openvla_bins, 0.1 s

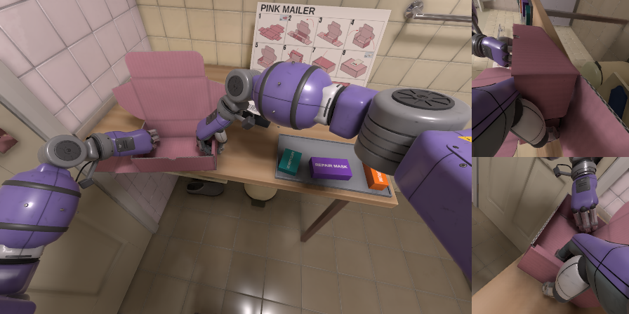R -59 -18 579, 12 60 79, -99 11 7, 6, tips 15 39 123, 21 61 124, 4 60 123, -12 62 121. L -270 -48 601, -8 -23 97, -99 9 -6, 1, tips 15 -35 124, 21 -50 124, 4 -51 125, -12 -54 121. Base. Head 7 53. Camera 1286, 0 -61 -79

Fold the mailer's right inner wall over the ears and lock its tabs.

128 128 128 128 128 128 0 128 128 128 128 128 128 128 128 128 128 128 128 128 128 128 128 128 128 0 128 129 129 128 128 128 128 128 128 128 128 128 128 128 128 128 128
